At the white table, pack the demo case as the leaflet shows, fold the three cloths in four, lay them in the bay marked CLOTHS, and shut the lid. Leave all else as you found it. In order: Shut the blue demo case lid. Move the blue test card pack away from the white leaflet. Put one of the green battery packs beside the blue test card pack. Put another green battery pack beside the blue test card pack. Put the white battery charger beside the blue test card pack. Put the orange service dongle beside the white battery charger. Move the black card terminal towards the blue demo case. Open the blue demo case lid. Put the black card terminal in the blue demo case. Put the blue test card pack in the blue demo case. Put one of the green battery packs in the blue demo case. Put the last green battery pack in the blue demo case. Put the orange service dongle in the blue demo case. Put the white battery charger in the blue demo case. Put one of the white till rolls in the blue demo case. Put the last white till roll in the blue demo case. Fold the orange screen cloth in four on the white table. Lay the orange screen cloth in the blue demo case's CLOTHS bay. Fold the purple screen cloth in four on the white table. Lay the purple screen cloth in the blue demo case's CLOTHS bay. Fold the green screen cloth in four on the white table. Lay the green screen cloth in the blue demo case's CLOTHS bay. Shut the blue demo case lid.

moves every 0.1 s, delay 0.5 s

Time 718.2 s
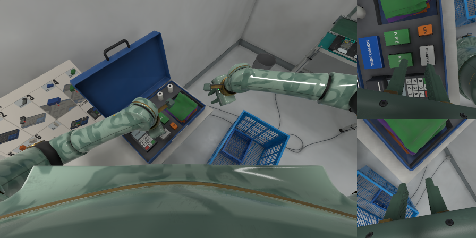C563 R540636344481593530472465589030e608560290 L480635309511596526539520410030e407596270 E500563

R505499499499506498500 L483499494495505500500
R503500499499503499500 L492499498498502500500
L498500499
hold
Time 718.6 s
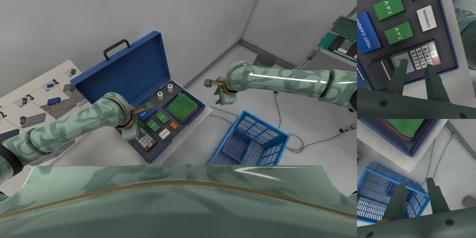C563 R546635343494596528491472595033e607559291 L462634303514598510519507402030e389586266 E500563

hold
R500499500
R500497500 L500497500
R500493500e500495499 L500493500e499491503
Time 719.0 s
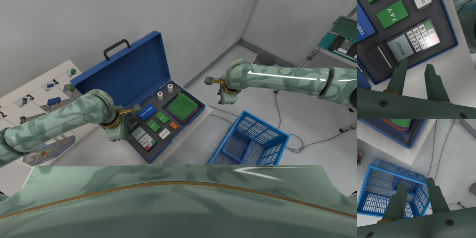C563 R549635343500597526501474597033e607558291 L454634300515599502510500401030e383580263 E500563

R500488500e499491497 L500488500e499483503
R500483499e499487497 L500484500e499478502
R500480499e499484497 L500481499e499476502
R500477500e499482497 L500477499e498474503
R500475500e500481497 L500474500e498473504
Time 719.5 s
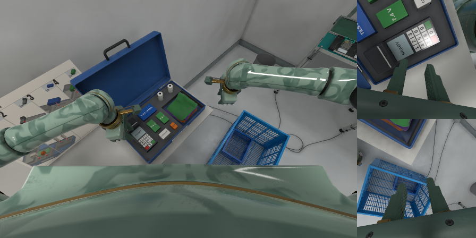C563 R549635343500597526501474597033e607558291 L454633300514599502510500401030e383580263 E500563

R500478499e500482497 L500478500e499476502
R501479499e499481498 L500479500e500477501
R500479500e499481498 L500479500e500477501
R500481500e498482498 L500481499e500478500
